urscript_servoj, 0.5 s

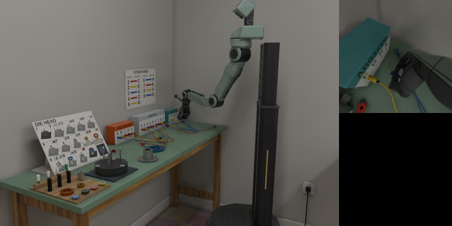R joints 44 26 74 -10 -79 74, 554 -454 47, 40 21 -89, -31 -89 -34, 0, tips 24 41 128, 26 68 131, 8 54 76, -14 52 68. Torso joints 758. Base. Camera 202 2208 586, 16 -97 -18, -99 -16 0
servoj([0.7597, 0.4604, 1.2879, -0.1817, -1.3853, 1.2945])
rq_move(254)
set_thumb([0.024, 0.041, 0.128])
set_index([0.026, 0.068, 0.131])
set_middle([0.008, 0.054, 0.076])
set_ring([-0.014, 0.052, 0.068])
set_torso([0.758])
set_base([0.000, 0.000, 0.0000])

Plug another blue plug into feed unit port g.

servoj([0.7360, 0.5682, 1.0954, -0.1942, -1.3169, 1.3320])
rq_move(255)
set_thumb([0.026, 0.050, 0.125])
set_index([0.026, 0.060, 0.126])
set_base([0.000, 0.000, 0.0003])
